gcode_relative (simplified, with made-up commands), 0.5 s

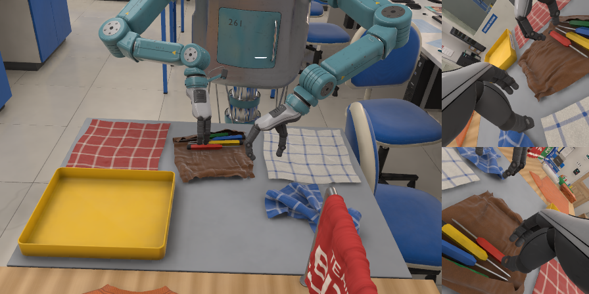R 473 -88 52, -1 0 -100, 97 25 0, 32, tips 15 24 124, 21 70 125, 4 71 125. L 567 93 83, 15 0 -99, -37 93 -6, 61, tips 15 -9 124, 21 -85 125, 4 -85 125. Base. Camera 1446 62 685, -82 -8 -56, -13 99 5

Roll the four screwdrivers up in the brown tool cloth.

T1 G91 G1 X0.9 Y1.9 Z-26.2 A0.0 B0.0 C0.0 S31.9
T2 G91 G1 X0.0 Y0.0 Z0.0 A0.0 B0.0 C0.0 S61.4
